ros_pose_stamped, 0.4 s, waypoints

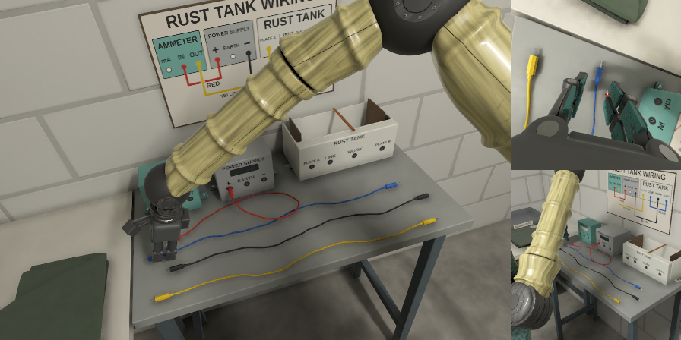R 781 233 875, 31 20 -93, 91 -36 22, 40. Camera 202 278 1503, 67 -37 -64, -56 -82 -11
pose: {position: {x: 0.7811, y: 0.2331, z: 0.8747}, orientation: {x: 0.802, y: 0.568, z: 0.187, w: 0.006}}
gripper: {position: 0.0399}

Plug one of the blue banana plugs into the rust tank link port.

pose: {position: {x: 0.7917, y: 0.2379, z: 0.8647}, orientation: {x: 0.810, y: 0.575, z: 0.114, w: 0.005}}
gripper: {position: 0.0199}
